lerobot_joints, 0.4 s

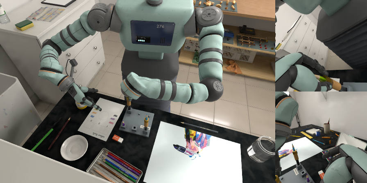R joints 17 62 -3 122 119 -68 43, 415 -193 922, -30 71 -64, 92 39 0, 61, tips 13 -11 103, 13 89 104, 5 36 62. L joints 76 18 -57 93 134 -107 -29, 348 -79 873, 0 0 -100, 86 52 0, 11, tips 14 -27 105, 20 -51 105, 5 -51 105. Torso joints 190. Base. Camera 815 15 1457, -65 -8 -75, -12 99 0
{"right_j1.pos": 16.7, "right_j2.pos": 61.5, "right_j3.pos": -2.7, "right_j4.pos": 121.8, "right_j5.pos": 118.8, "right_j6.pos": -67.6, "right_j7.pos": 43.2, "right_grip.pos": 76, "right_thumb_x.pos": 12.6, "right_thumb_y.pos": -10.9, "right_thumb_z.pos": 102.9, "right_index_x.pos": 13.2, "right_index_y.pos": 89.1, "right_index_z.pos": 103.8, "right_middle_x.pos": 5.4, "right_middle_y.pos": 36.4, "right_middle_z.pos": 62.2, "left_j1.pos": 75.5, "left_j2.pos": 17.9, "left_j3.pos": -56.6, "left_j4.pos": 93.2, "left_j5.pos": 133.5, "left_j6.pos": -107.5, "left_j7.pos": -29.2, "left_grip.pos": 14, "left_thumb_x.pos": 13.9, "left_thumb_y.pos": -27.4, "left_thumb_z.pos": 104.8, "left_index_x.pos": 19.9, "left_index_y.pos": -51.2, "left_index_z.pos": 105.4, "left_middle_x.pos": 4.9, "left_middle_y.pos": -50.8, "left_middle_z.pos": 105.0, "t1.pos": 190.1, "forward.pos": 0.0, "left.pos": 0.0, "turn_left.pos": 0.0}

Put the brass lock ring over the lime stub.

{"right_j1.pos": 16.9, "right_j2.pos": 61.6, "right_j3.pos": -2.8, "right_j4.pos": 121.9, "right_j5.pos": 118.7, "right_j6.pos": -67.5, "right_j7.pos": 43.4, "right_grip.pos": 76, "right_thumb_x.pos": 12.6, "right_thumb_y.pos": -11.1, "right_thumb_z.pos": 102.8, "right_index_x.pos": 13.3, "right_index_y.pos": 89.0, "right_index_z.pos": 103.9, "right_middle_x.pos": 5.4, "right_middle_y.pos": 36.5, "right_middle_z.pos": 61.5, "left_j1.pos": 83.3, "left_j2.pos": 12.0, "left_j3.pos": -62.2, "left_j4.pos": 82.1, "left_j5.pos": 150.6, "left_j6.pos": -124.9, "left_j7.pos": -46.1, "left_grip.pos": 10, "left_thumb_x.pos": 13.9, "left_thumb_y.pos": -27.9, "left_thumb_z.pos": 104.8, "left_index_x.pos": 19.9, "left_index_y.pos": -51.2, "left_index_z.pos": 105.4, "left_middle_x.pos": 4.9, "left_middle_y.pos": -50.8, "left_middle_z.pos": 105.0, "t1.pos": 190.1, "forward.pos": -0.1, "left.pos": 0.0, "turn_left.pos": 0.0}
